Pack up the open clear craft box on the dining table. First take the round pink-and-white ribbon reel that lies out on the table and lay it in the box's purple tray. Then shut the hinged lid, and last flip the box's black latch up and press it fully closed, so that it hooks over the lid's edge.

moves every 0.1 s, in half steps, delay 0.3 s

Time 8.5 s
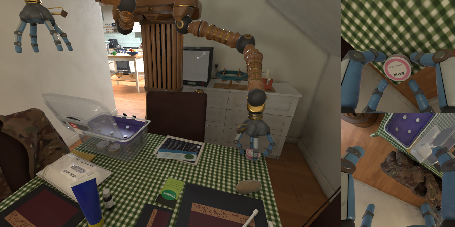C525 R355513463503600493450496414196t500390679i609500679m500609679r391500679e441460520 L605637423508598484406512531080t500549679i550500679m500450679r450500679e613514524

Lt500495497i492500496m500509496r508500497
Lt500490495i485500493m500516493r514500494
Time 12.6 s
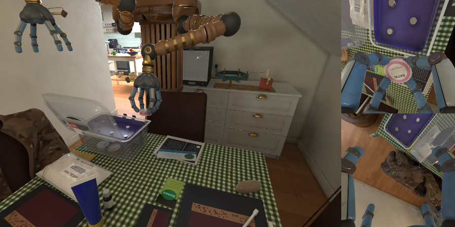C525 R355513463503600493450496414196t500390679i609500679m500609679r391500679e442459520 L465585444490593465450525583061t500540678i541500678m500459678r460500678e571489484

L439500517500508503500e449518489
L464498512500506503500i484500494r513501495e473518495
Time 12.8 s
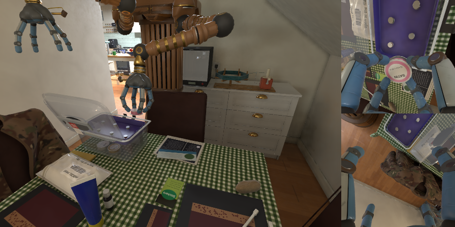C525 R355513463503600493450496414196t500390679i609500679m500609679r391500679e442459520 L454586446489594467455524586061t500540678i541500678m500459678r460500678e561490480

L484498507
hold
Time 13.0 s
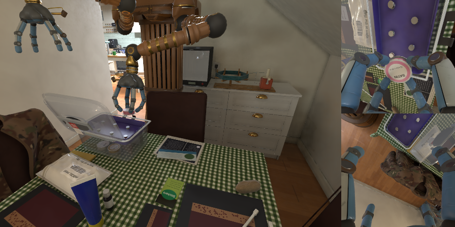C525 R355513463503600493450496414196t500390679i609500679m500609679r391500679e442459520 L444586448488594468458525588061t500540678i541500678m500459678r460500678e553490478

L500498503500500500500
hold
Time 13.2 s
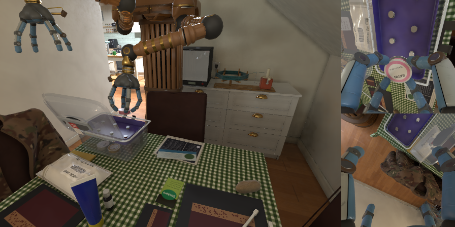C525 R355513463503600493450496414196t500390679i609500679m500609679r391500679e442459520 L440586449487594469460524589061t500540678i541500678m500459678r460500678e550492477

L499500502
L495508496501500498500
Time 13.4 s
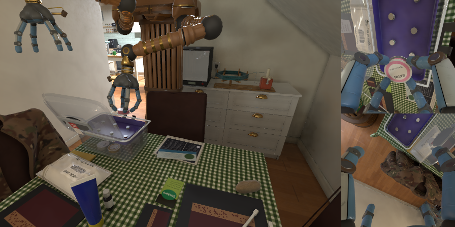C525 R355513463503600493450496414196t500390679i609500679m500609679r391500679e442459520 L439586450486594469461524589061t500540678i541500678m500459678r460500678e549492477

L492520491503500497500
L487538481505500497500
